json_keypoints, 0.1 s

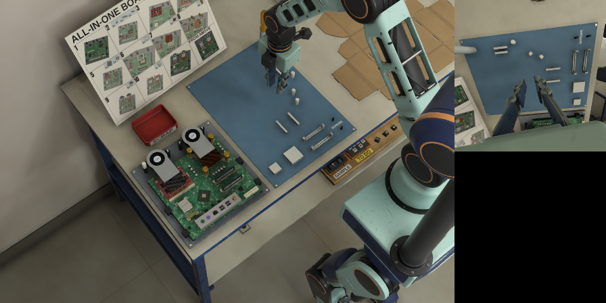R 512 9 103, 0 0 -100, -99 -15 0, 24. Base. Camera -184 678 1521, 38 -27 -88, -61 -80 -2
{"arm": {"points": [511.8, 9.5, 222.6, 533.3, 12.5, 102.6, 490.2, 5.8, 102.6]}, "base": [0.0, 0.0, 0.000]}

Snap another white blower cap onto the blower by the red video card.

{"arm": {"points": [507.4, -35.2, 216.6, 527.7, -31.7, 96.4, 485.0, -40.0, 96.8]}, "base": [0.1, 0.1, 0.000]}
